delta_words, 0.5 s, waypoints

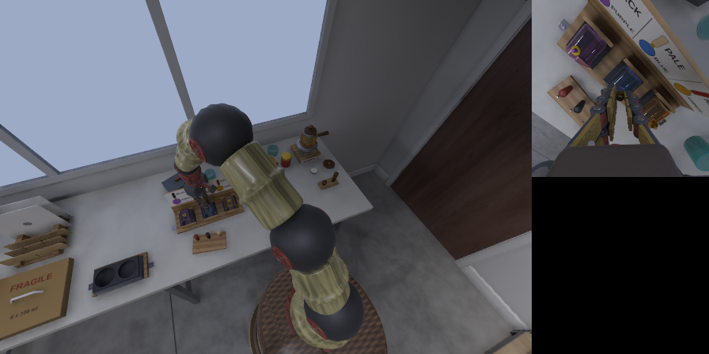R -270 844 482, 1 100 0, 36 0 93, 13. Base. Camera 1807, 0 80 60, 100 0 0

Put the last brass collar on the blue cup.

R down 8 close 4
